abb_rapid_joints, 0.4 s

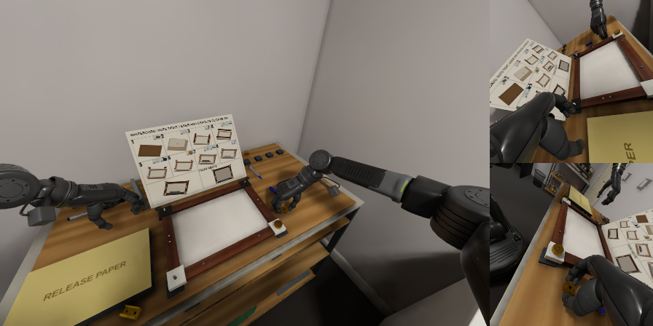R joints 92 38 -98 74 126 -65 -75, 532 -152 31, 1 0 -100, -16 99 0, 21, tips 15 30 124, 23 66 125, 6 65 125, -10 41 57, -22 41 52. L joints 96 88 -85 116 99 -58 -11, 422 350 135, 0 0 -100, -79 61 0, 51, tips 15 -13 124, 24 -80 126, 6 -80 126, -10 -40 66, -21 -39 60. Torso joints 229. Base. Head 0 30. Camera 135 1 532, 81 0 -59, 0 -100 0
T_ROB_R: MoveAbsJ [91.8,38.4,-97.6,73.9,126.0,-65.3,-74.8], vmax, fine, tool0;
T_ROB_R: g_MoveTo 20.8;
T_ROB_R: Set_thumb [14.9,29.8,123.7];
T_ROB_R: Set_index [23.3,66.0,124.9];
T_ROB_R: Set_middle [5.8,65.2,124.6];
T_ROB_R: Set_ring [-9.8,40.7,57.3];
T_ROB_R: Set_little [-21.6,40.5,52.0];
T_ROB_L: MoveAbsJ [96.0,87.8,-85.2,116.0,98.7,-57.9,-10.9], vmax, fine, tool0;
T_ROB_L: g_MoveTo 51.3;
T_ROB_L: Set_thumb [14.9,-13.3,124.0];
T_ROB_L: Set_index [23.7,-79.5,125.6];
T_ROB_L: Set_middle [6.2,-79.6,125.6];
T_ROB_L: Set_ring [-10.2,-40.4,65.6];
T_ROB_L: Set_little [-21.2,-39.2,59.7];
Set_torso [229.0];
Set_base [0.0,0.0,0.0];
Set_head [-0.1,30.0];

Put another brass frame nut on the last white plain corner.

T_ROB_R: MoveAbsJ [97.0,38.9,-98.2,78.3,127.0,-66.5,-70.0], vmax, fine, tool0;
T_ROB_R: g_MoveTo 5.9;
T_ROB_R: Set_thumb [15.9,38.8,121.7];
T_ROB_R: Set_index [22.5,61.0,123.9];
T_ROB_R: Set_middle [5.8,61.6,123.4];
T_ROB_R: Set_ring [-9.8,43.3,55.6];
T_ROB_R: Set_little [-21.5,41.3,51.6];
T_ROB_L: MoveAbsJ [95.9,87.8,-85.3,116.0,98.7,-57.8,-10.9], vmax, fine, tool0;
T_ROB_L: Set_thumb [14.8,-13.3,124.0];
T_ROB_L: Set_index [23.7,-78.9,125.6];
T_ROB_L: Set_middle [6.1,-78.9,125.6];
T_ROB_L: Set_ring [-10.3,-40.5,65.3];
T_ROB_L: Set_little [-20.8,-39.3,59.8];
Set_head [-0.2,29.9];
